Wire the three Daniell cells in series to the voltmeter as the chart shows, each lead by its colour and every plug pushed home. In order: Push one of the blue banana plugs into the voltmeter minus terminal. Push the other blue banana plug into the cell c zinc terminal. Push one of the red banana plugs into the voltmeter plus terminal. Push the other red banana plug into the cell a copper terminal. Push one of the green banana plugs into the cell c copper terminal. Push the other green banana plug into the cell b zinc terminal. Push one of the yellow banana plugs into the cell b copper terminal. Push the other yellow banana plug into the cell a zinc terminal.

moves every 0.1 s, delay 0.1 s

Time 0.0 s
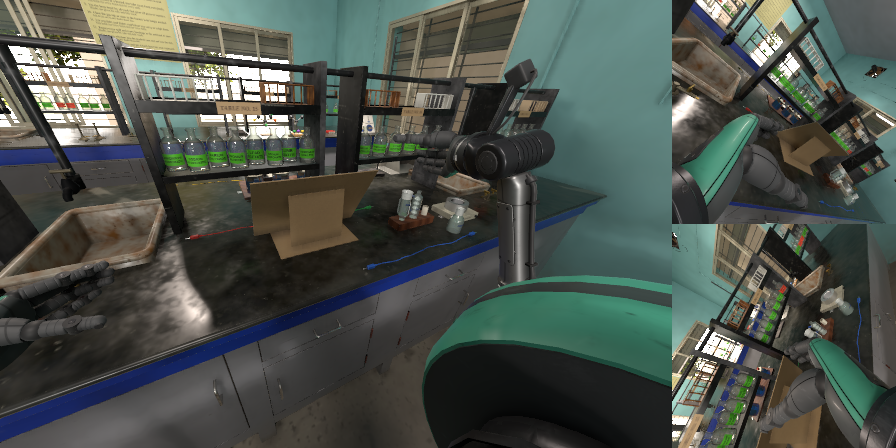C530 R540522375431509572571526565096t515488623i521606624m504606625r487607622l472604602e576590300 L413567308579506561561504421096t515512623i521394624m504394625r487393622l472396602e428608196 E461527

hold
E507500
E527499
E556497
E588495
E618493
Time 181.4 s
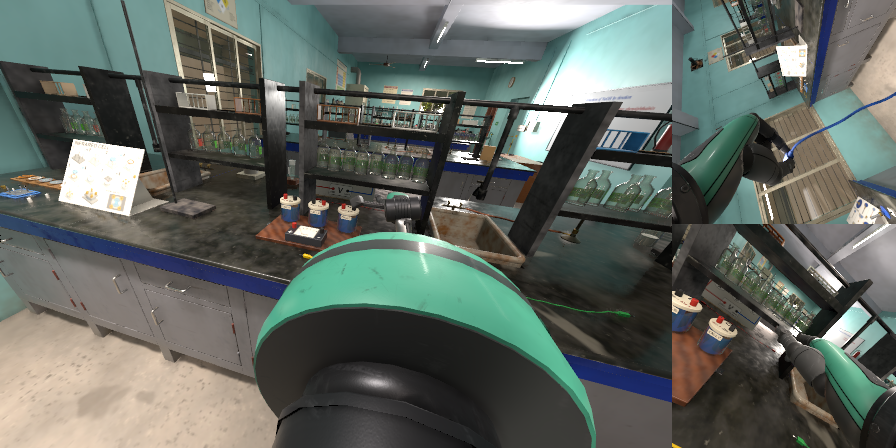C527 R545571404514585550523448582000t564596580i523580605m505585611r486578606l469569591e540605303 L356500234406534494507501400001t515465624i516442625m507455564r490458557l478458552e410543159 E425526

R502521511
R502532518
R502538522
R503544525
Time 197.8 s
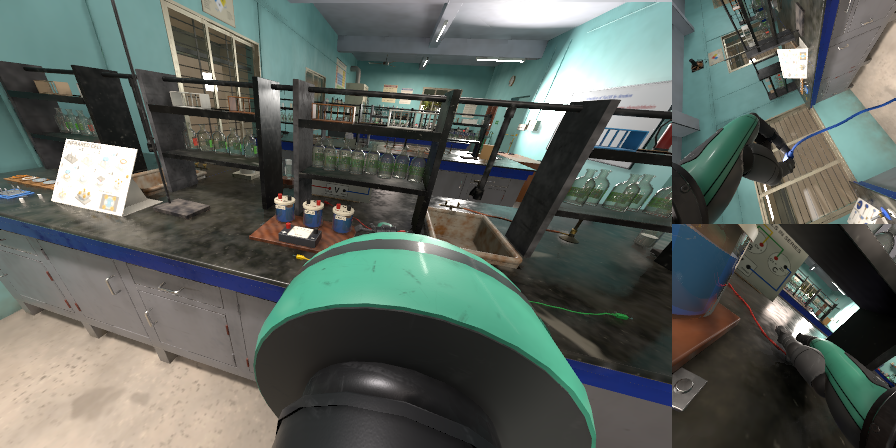C527 R558627463511591540524458588000t564596580i523580605m505583610r486578606l469569591e532576340 L356500234406534494507500400001t515465624i516442625m507455564r490458557l478458552e410543158 E425526

hold
Rm500500501
hold
hold
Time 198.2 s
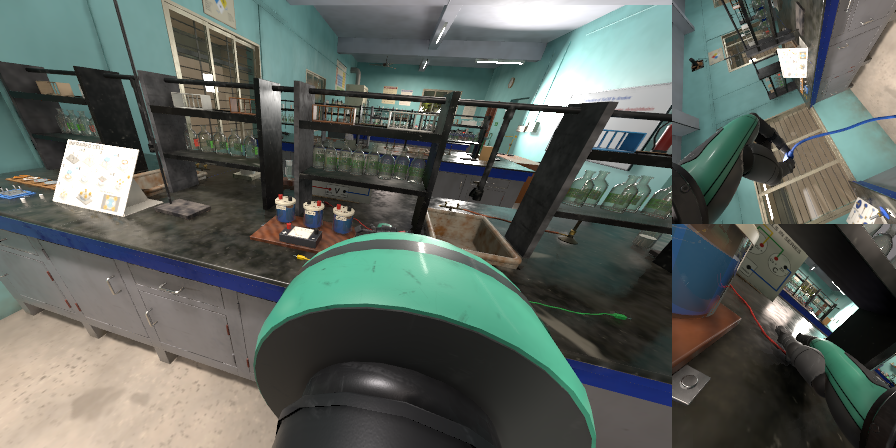C527 R558627463511591540524458588000t564596580i523580605m505584611r486578606l469569591e533577341 L355500234406534494507501400001t515465624i516442625m507455564r490458557l478458552e410543159 E425526

Rm500500499
R500500499m499500500
R500499500
R500499500m500499500
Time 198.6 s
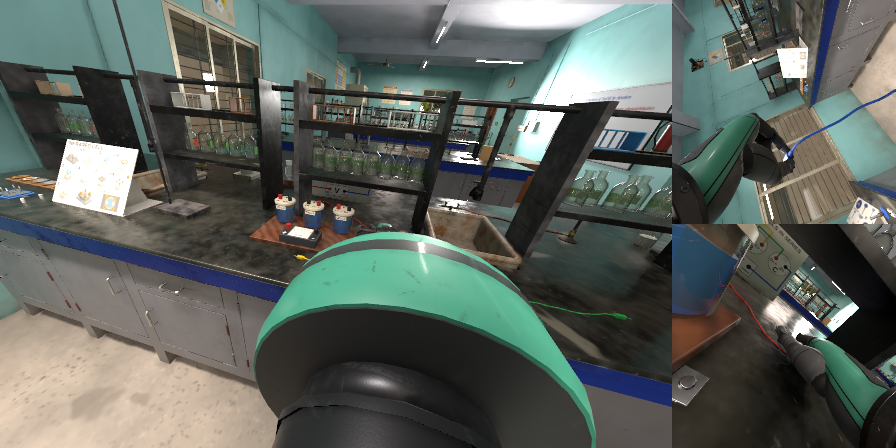C527 R558627463511591540524458588000t564596580i523580605m504584611r486578606l469569591e533577341 L355500234406534494507501400001t515465624i516442625m507455564r490458557l478458552e410543159 E425526

R498500492m501500500
R496500481
R494500472
R493500468
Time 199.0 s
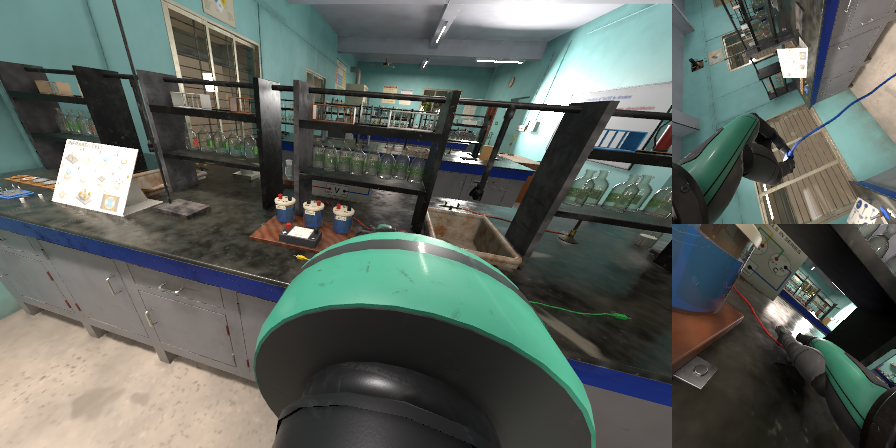C527 R557627458511591540524458588000t564596580i523580605m505584611r486578606l469569591e534583336 L355500234406534494507500400001t515465624i516442625m507455564r490458557l478458552e410543159 E425526

R493500467
R493500467
R493500468
R494500468
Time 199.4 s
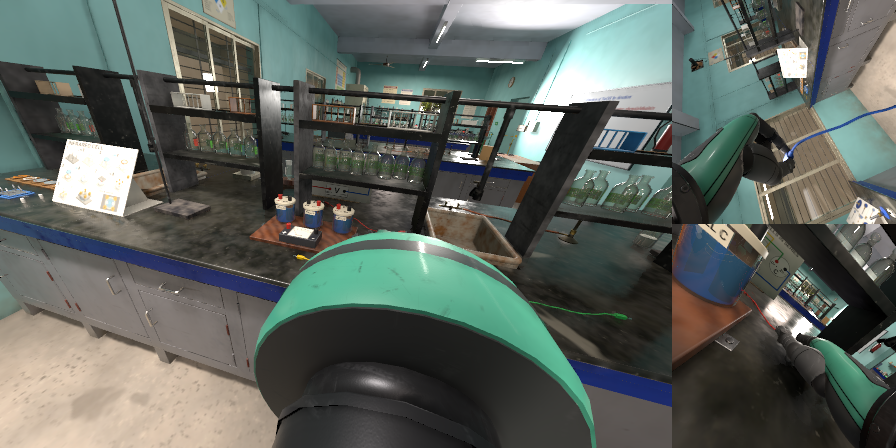C527 R554626445511591540524458588000t564596580i523580605m505584611r486578606l469569591e535597322 L355500234406534494507500400001t515465624i516442625m507455564r490458557l478458552e410543159 E425526

R493500468
R493500468
R493501468
R493501468
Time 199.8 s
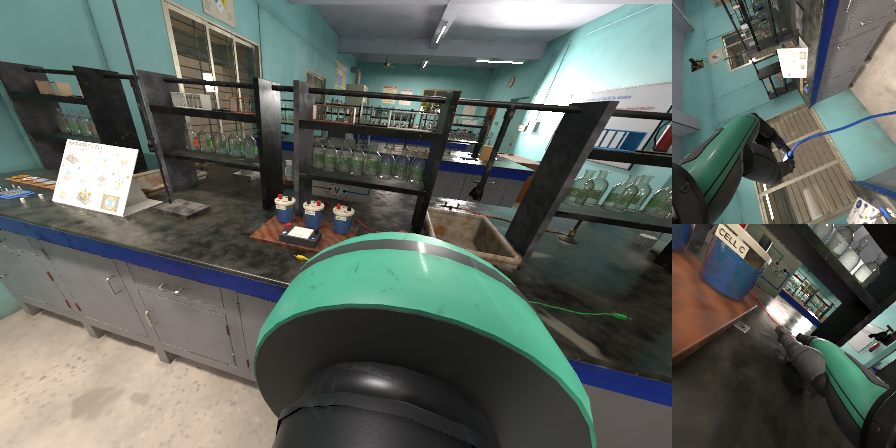C527 R551626432511591540524458588000t564596580i523580605m505584611r486578606l469569591e534604309 L355500234406534494507500400001t515465624i516442625m507455564r490458557l478458552e410543159 E425526

R493501468
R493500468
R493499468
R493498469
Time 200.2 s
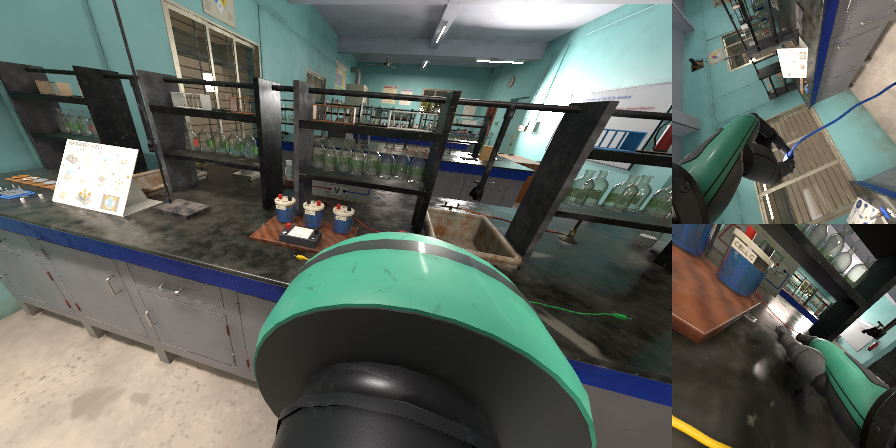C527 R548626419511591540524458588000t564596580i523580605m505584611r486578606l469569591e533609297 L355500234406534494507500400001t515465624i516442625m507455564r490458557l478458552e410543159 E425526

R496489482
R499477498
R502463509
R502455510
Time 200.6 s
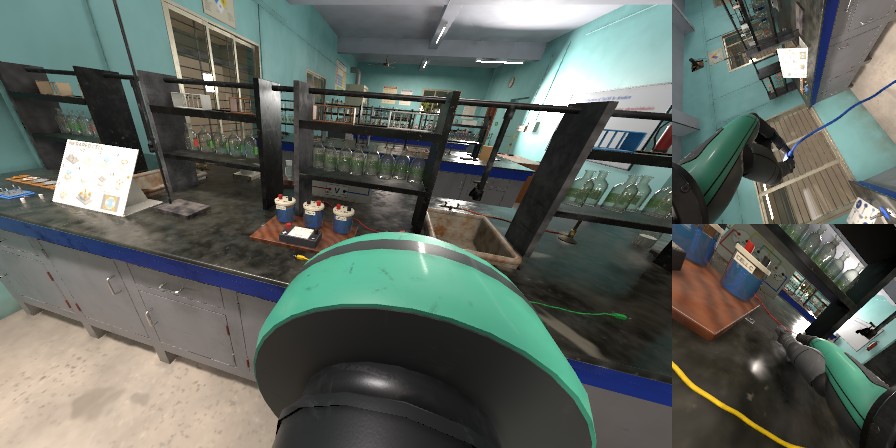C527 R547620413511591540524458588000t564596580i523580605m505584611r486578606l469569591e533610291 L356500234406534494507501400001t515465624i516442625m507455564r490458557l478458552e410543159 E425526

R502454507
R501459503
R501469501
R501479501
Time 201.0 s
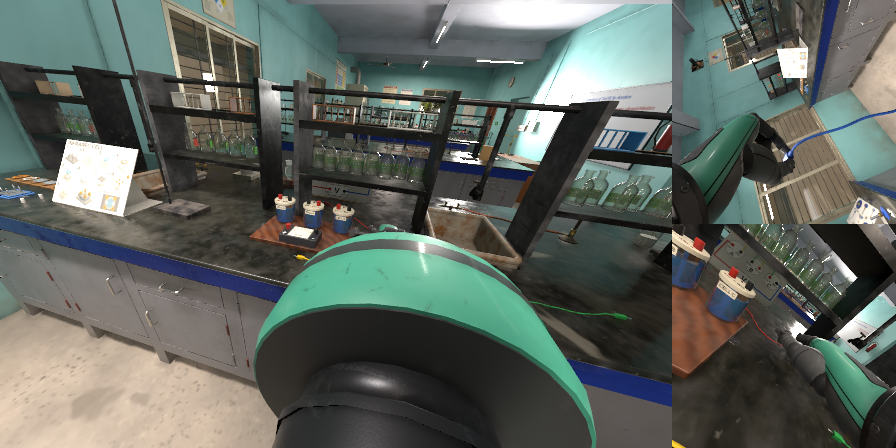C527 R547603416511591540524458588000t564596580i523580605m505584611r486578606l469569591e536607299 L355500234406534494507501400001t515465624i516442625m507455564r490458557l478458552e410543159 E425526

R500489501
hold
hold
hold
